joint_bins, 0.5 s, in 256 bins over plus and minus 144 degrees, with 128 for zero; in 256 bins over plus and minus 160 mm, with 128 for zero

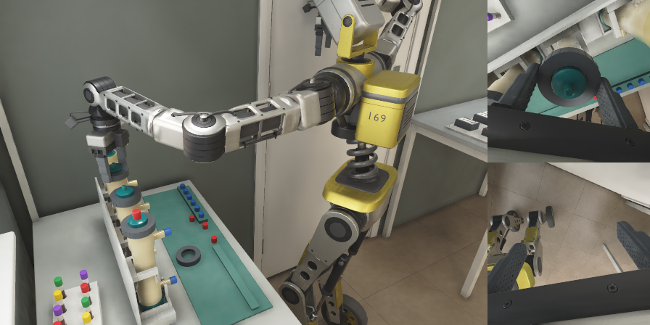R joints 9 121 26 121 -50 101 -148, 275 -319 1226, 3 -7 -100, 13 -99 7, 110. L joints 76 71 -65 71 -98 100 -160, 448 527 1032, 1 0 -100, 38 -92 0, 68. Torso joints 457. Base. Camera -291 1003 1503, 50 -72 -48, -82 -58 1

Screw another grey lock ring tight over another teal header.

128 128 128 128 128 128 128 255 128 128 128 128 128 128 128 186 128 128 128 128
